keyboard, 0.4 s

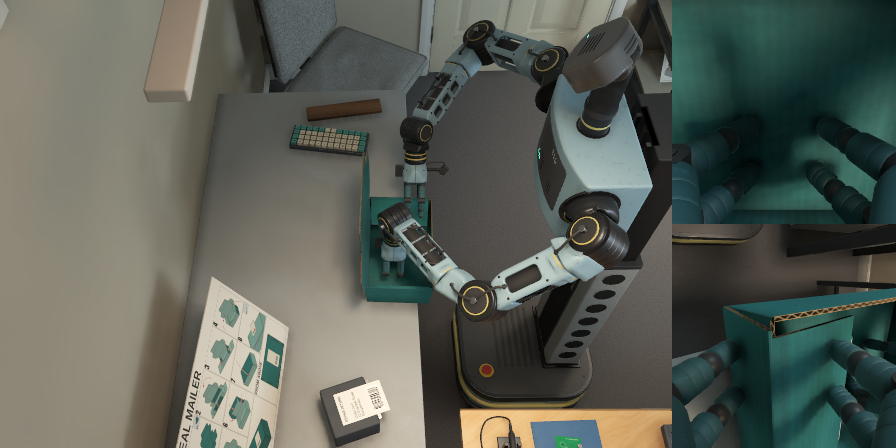R 143 1547 1070, -3 84 -54, -5 -54 -84, 59, tips 19 -37 131, 19 39 131, -19 39 131, -19 -38 131. L 80 1592 914, 0 100 0, -6 0 -100, 38, tips 19 30 130, 19 -24 130, -19 -25 130, -19 24 130. Base. Camera 2409, -4 83 55, 100 5 0

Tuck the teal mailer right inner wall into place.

R> f9 w2 i9 l1 x13 thumb 0 3 0 index 0 -9 -1 middle 0 -11 -1 ring 0 6 -1 L> z2
